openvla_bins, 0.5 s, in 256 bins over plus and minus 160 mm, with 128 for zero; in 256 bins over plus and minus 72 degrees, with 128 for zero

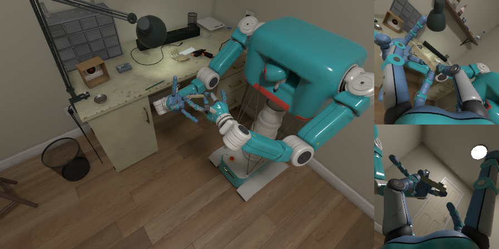R 2 -97 782, 58 -4 -81, -69 51 -52, 75, tips 0 -49 123, 96 0 109, 0 40 123, -96 0 108. L 72 -109 767, -42 -70 58, 5 -65 -76, 4, tips 0 8 123, 75 0 122, 0 -10 122, -76 0 122. Camera 1540, 1 -64 -77

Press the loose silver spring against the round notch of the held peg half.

128 128 128 128 128 128 75 128 141 128 128 128 128 128 115 128 128 128 128 128 128 128 128 128 128 0 128 128 128 128 128 128 128 128 128 128 128 128
